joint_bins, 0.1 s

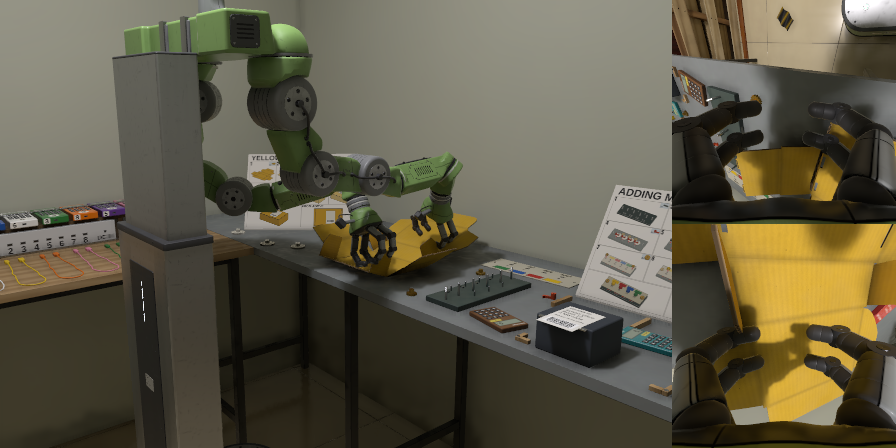R joints -2 25 46 24 52 -96 -63, 685 -77 66, 22 39 -89, -9 92 38, 45, tips 18 -31 131, 18 30 131, -18 30 131, -18 -31 131. L joints -37 -20 65 62 58 -107 -16, 391 -164 65, -1 -50 -87, 0 87 -50, 45, tips 18 31 131, 18 -30 131, -18 -31 131, -18 29 131. Torso joints 695. Base. Camera -642 -1294 510, 61 77 -22, 78 -62 -1

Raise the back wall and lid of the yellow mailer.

128 127 133 125 132 120 134 90 128 128 128 128 128 128 128 128 128 128 128 128 130 132 128 124 130 125 128 90 128 128 128 128 128 128 128 128 128 128 128 129 128 128 128 128
